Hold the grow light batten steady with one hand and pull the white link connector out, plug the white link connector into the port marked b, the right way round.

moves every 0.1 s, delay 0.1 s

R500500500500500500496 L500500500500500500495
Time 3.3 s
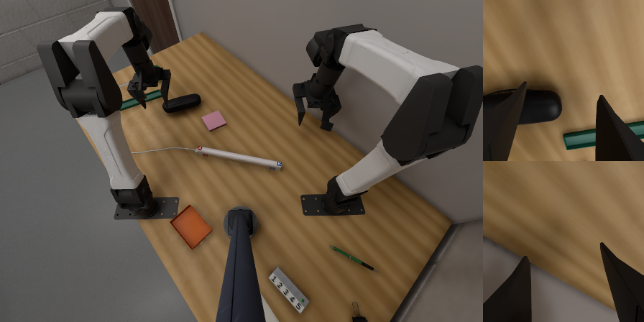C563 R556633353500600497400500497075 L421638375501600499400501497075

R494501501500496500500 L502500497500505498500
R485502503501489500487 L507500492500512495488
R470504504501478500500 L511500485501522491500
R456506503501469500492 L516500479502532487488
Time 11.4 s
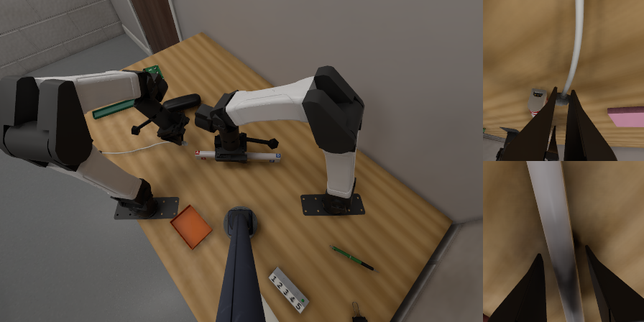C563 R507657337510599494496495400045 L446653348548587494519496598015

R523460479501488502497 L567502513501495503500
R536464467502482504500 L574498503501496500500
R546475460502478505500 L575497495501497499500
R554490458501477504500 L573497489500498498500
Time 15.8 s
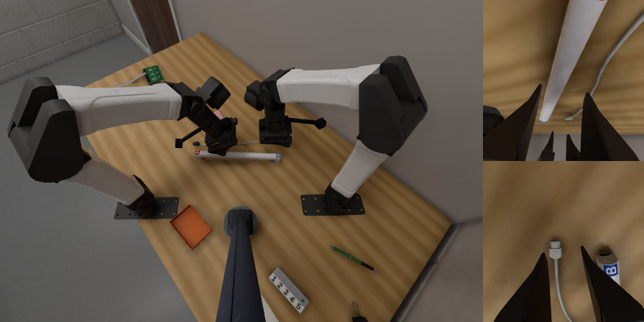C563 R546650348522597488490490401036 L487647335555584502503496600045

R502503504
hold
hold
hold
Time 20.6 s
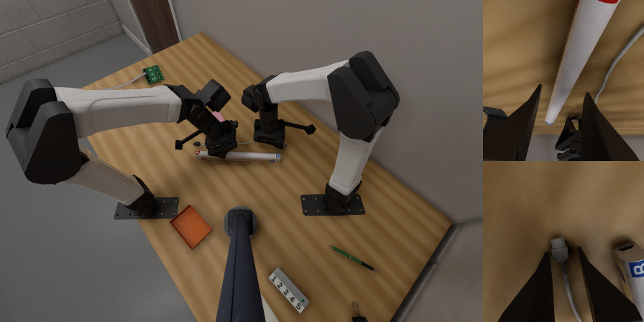C563 R540658349521597484474490404030 L487647334555584500505496600045

hold
hold
hold
hold
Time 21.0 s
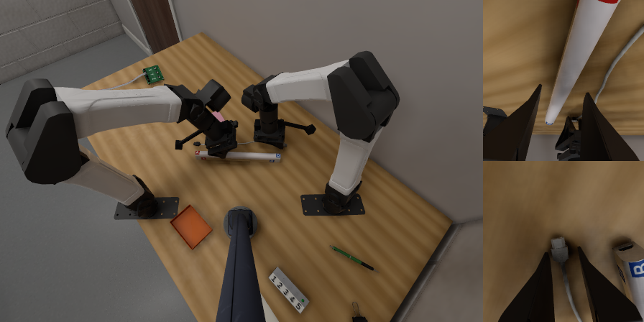C563 R540658349521597484474490404030 L487647334555584500505496600045

hold
hold
hold
hold
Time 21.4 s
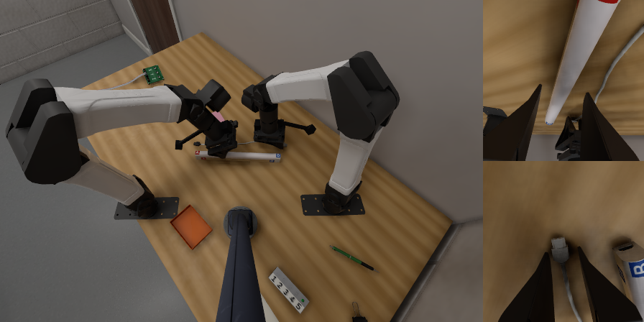C563 R540658349521597484474490404030 L487647334555584500505496600045

hold
hold
hold
hold
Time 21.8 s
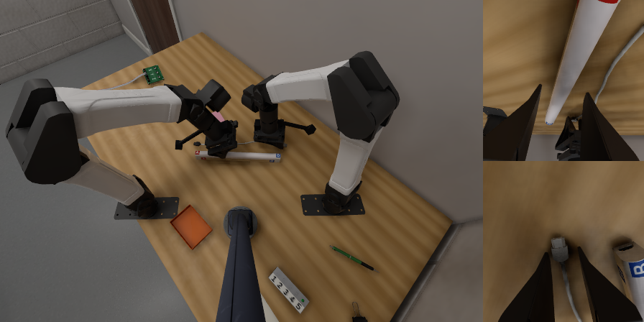C563 R540658349521597484474490404030 L487647334555584500505496600045

R500502499499500499470
hold
hold
hold
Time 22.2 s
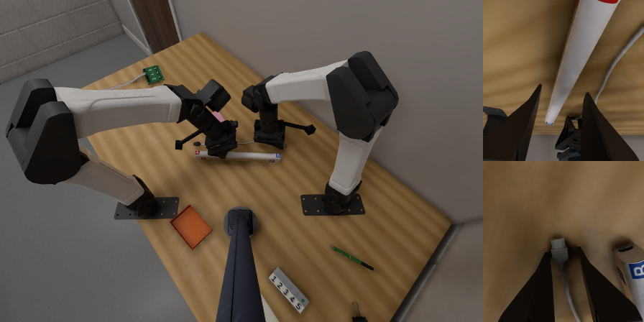C563 R540658349521596483474489404030 L487647334555584500505496600045

hold
R499501500
hold
R500501500500501500500
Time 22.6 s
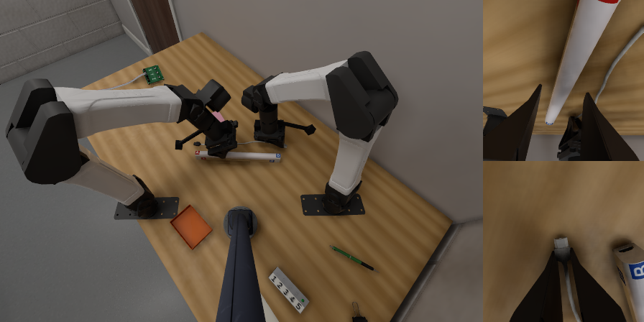C563 R540659349521596483474489404015 L487647334555584500505496600045

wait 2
R503489502501499500500 L497500503
R507476504502501500500 L495501506500502500500
R509468501503511500500 L496501505
R508468498505524500500
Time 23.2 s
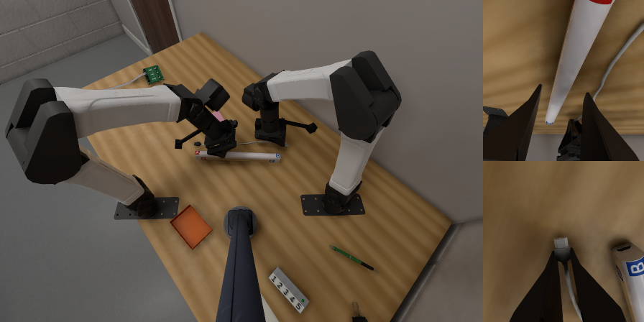C563 R541655349521596484473490404015 L486647335555584500506496600045

R502479497506535500500
R496490498507541500500
R495497497507545499500
R497498496506547498500
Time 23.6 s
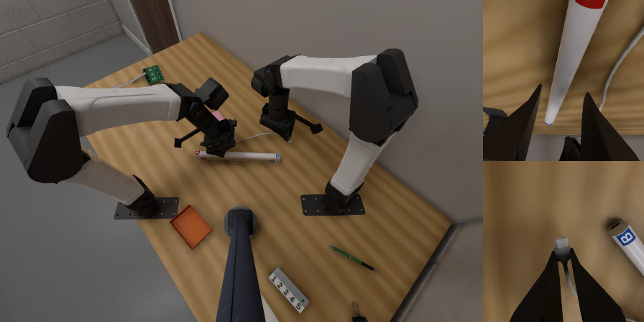C563 R542647348515597483436496423015 L486647336555584500507496600045

R498498495505547498500
R499498494505546498500
R500497495504546498500
R501497496503546498500
